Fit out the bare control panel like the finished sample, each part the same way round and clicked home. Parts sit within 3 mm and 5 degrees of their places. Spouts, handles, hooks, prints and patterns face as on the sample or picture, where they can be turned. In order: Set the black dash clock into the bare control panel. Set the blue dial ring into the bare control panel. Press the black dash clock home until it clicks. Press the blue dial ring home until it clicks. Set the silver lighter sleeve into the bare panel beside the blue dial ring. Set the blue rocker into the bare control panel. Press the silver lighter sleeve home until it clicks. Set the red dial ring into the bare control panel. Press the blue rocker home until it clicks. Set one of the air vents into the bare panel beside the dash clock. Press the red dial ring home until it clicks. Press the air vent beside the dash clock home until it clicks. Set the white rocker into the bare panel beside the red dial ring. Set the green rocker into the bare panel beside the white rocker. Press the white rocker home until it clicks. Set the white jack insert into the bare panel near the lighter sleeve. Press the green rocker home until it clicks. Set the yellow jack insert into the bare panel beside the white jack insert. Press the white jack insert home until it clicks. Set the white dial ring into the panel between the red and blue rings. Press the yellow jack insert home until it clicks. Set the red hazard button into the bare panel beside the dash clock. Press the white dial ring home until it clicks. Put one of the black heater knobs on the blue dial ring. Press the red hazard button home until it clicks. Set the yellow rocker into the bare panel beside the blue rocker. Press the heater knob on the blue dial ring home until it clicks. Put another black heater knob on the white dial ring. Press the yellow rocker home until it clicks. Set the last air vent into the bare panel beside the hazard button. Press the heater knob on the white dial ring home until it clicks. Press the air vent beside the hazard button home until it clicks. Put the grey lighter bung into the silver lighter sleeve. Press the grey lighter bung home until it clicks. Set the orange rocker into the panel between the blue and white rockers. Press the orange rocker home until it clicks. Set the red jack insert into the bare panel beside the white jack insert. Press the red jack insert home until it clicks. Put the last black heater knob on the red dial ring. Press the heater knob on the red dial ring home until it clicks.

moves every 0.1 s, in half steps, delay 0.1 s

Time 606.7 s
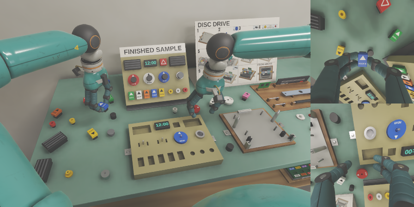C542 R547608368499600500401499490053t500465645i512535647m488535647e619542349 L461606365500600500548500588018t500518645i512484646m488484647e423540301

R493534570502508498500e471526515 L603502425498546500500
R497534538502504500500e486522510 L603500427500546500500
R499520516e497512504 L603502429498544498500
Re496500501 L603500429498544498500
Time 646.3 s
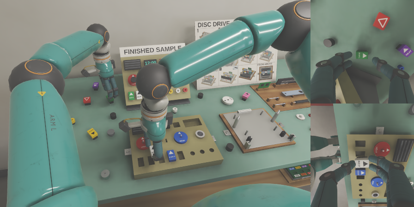C542 R503609325501600501478499598029t500476645i512523646m488523647e573529343 L456615397500600500445500583047t500532645i512468647m488469647e446552324

hold
R500500502500500502500
hold
hold
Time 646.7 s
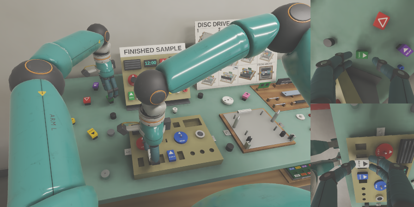C542 R502611324500600501482499598029t500476645i512523646m488523647e571530343 L457615397500600500445500583047t500532645i512468647m488469647e446552324

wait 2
R500502498 L500502500
R496504497500498500500 L498506500
R494506497498498500500 L498510500500498500500
R496506497 L498512500
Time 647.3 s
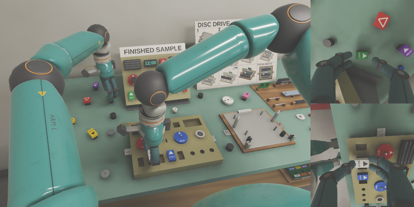C542 R502611324500600501481499598029t500476645i512523646m488523647e570531343 L456616397500600500445500583047t500532645i512468647m488469647e446552324

R498508500 L498512500
R500510500 L498510500
R500512500 L500510500
R500512500 L500512500
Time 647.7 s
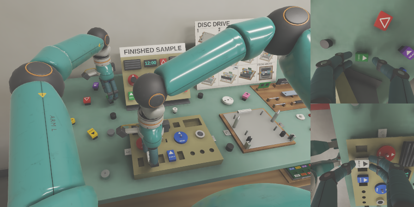C542 R502613324500600500481500598029t500476645i512523646m488523647e570532344 L456618397500600500444500583047t500532645i512468647m488469647e445553324

R500510500t500507498i500494498m500495499 L500512500t500495500i500505500m500505500
R500508500t500502500i500498500m500499500 L500512500
Rt500499500i500501500m500501500 L500512500i500505500m500505500
Rt500498500i500502500m500502500 Lt500496500i500505500m500505500
